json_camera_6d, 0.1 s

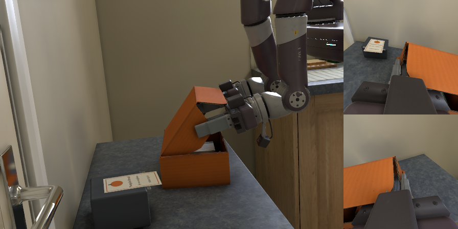R 74 -15 1189, -93 33 13, 6 -21 97, 6. L 68 34 975, -94 34 5, -4 -26 96, 6. Base. Camera 398, -9 -97 -23
{"right": {"position": [0.074, -0.015, 1.189], "rotation": [-0.354, -0.918, -0.178, 0.064, -0.213, 0.975], "gripper": 0.006}, "left": {"position": [0.068, 0.034, 0.975], "rotation": [-0.339, -0.905, -0.257, -0.038, -0.260, 0.965], "gripper": 0.006}, "base": [0.000, 0.000, 0.000]}

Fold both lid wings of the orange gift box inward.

{"right": {"position": [0.083, 0.002, 1.191], "rotation": [-0.215, -0.954, -0.209, 0.031, -0.221, 0.975], "gripper": 0.004}, "left": {"position": [0.077, 0.050, 0.980], "rotation": [-0.198, -0.950, -0.240, -0.003, -0.244, 0.970], "gripper": 0.000}, "base": [0.000, 0.000, 0.000]}
